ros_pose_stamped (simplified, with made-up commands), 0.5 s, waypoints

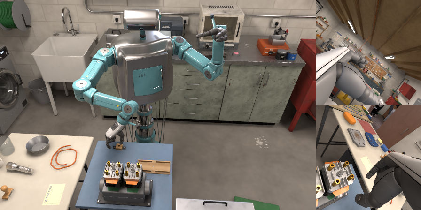R 511 -318 1077, -1 0 -100, 13 -99 0, 28, tips 15 17 124, 15 77 125, 6 43 74. L 512 152 1592, 27 -96 5, -92 -28 -27, 96, tips 15 12 123, 21 -106 124, 4 -106 125. Base. Camera 1383 -418 2015, -73 28 -62, 36 93 0
right_pose: {position: {x: 0.5106, y: -0.3180, z: 1.0769}, orientation: {x: -0.998, y: -0.066, z: 0.003, w: 0.001}}
right_gripper: {position: 0.0281}
right_thumb: {thumb_x: 0.0149, thumb_y: 0.0169, thumb_z: 0.1240}
right_index: {index_x: 0.0149, index_y: 0.0766, index_z: 0.1252}
right_middle: {middle_x: 0.0063, middle_y: 0.0434, middle_z: 0.0742}
left_pose: {position: {x: 0.5119, y: 0.1515, z: 1.5920}, orientation: {x: 0.488, y: -0.485, z: 0.632, w: 0.356}}
left_gripper: {position: 0.0960}
left_thumb: {thumb_x: 0.0151, thumb_y: 0.0119, thumb_z: 0.1231}
left_index: {index_x: 0.0212, index_y: -0.1056, index_z: 0.1243}
left_middle: {middle_x: 0.0041, middle_y: -0.1061, middle_z: 0.1253}
base: {forward: 0.0000, left: 0.0000, turn_left: 0.000}

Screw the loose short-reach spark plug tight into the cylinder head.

finished: true
